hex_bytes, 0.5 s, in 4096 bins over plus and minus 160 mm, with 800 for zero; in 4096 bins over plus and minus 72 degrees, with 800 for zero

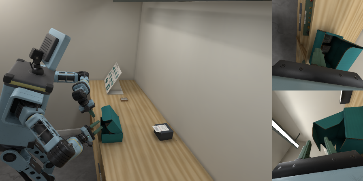R -178 754 1041, 66 -32 68, 36 93 9, 44. L -248 772 1181, 48 87 14, 83 -50 24, 0. Base. Camera 1754, 4 41 91, 99 -10 0

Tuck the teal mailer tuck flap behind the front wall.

80F76DA607747F1849FFF800800800800800800FF2800800800
